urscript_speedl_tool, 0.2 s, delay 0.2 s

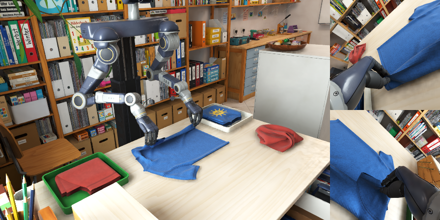R -95 634 1118, -1 100 1, 69 1 -72, 0, tips 15 39 125, 22 52 126, 4 49 127, -13 47 121, -28 49 109. L 142 666 1371, 2 100 -3, -66 4 75, 0, tips 16 -39 125, 22 -52 126, 5 -51 126, -12 -47 122, -28 -49 109. Base. Camera 717, -2 38 92, 100 5 0

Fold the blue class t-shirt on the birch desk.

speedl(in_tool([-0.004, 0.057, 0.062, 0.06, 0.01, -0.05]), a=5) # right
rq_move(255) # right
set_thumb([0.000, 0.000, 0.000]) # right
set_index([0.000, 0.000, 0.000]) # right
set_middle([0.000, 0.000, 0.000]) # right
set_ring([0.000, 0.000, 0.000]) # right
set_little([0.000, 0.000, 0.000]) # right
speedl(in_tool([-0.002, 0.012, 0.022, -0.04, 0.01, 0.00]), a=5) # left
rq_move(255) # left
set_thumb([0.000, 0.000, 0.000]) # left
set_index([0.000, 0.000, 0.000]) # left
set_middle([0.000, 0.000, 0.000]) # left
set_ring([0.000, 0.000, 0.000]) # left
set_little([0.000, 0.000, 0.000]) # left
set_base([0.000, 0.000, 0.00])
